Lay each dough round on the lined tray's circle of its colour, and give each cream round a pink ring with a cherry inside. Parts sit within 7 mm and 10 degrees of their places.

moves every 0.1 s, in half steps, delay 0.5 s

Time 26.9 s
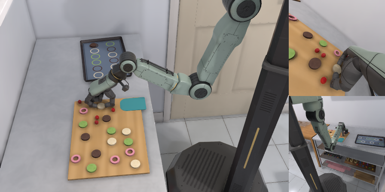C542 R449744510498600500400497494017t522530629i523581630m508553585r486549576e557724522

R485490588
R483494597500502500500
R482498601
R484500601
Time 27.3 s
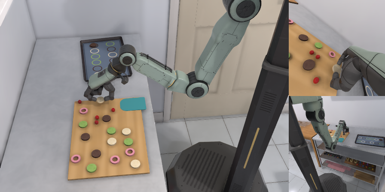C542 R447737518497600500400497495017t522531629i523580630m508553584r486549575e554723524

R484500601502502500500
R482500601
R482500601
R484500601
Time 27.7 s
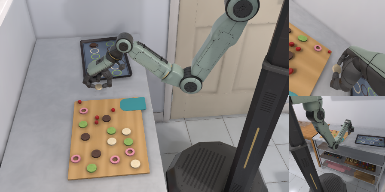C542 R443735539498600499400498496016t522531629i523580630m508553584r486549575e549721531

R484498601
R484498601500502502500
R484500599
R484500599502502500500
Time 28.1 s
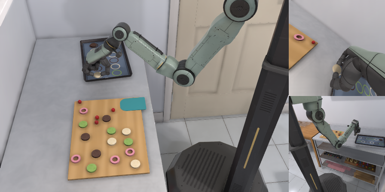C542 R439736561498600500400498496016t522531629i523580630m508553584r486549575e543717540

R482498601502502500500
R482498601
R484500601500502502500
R483502597
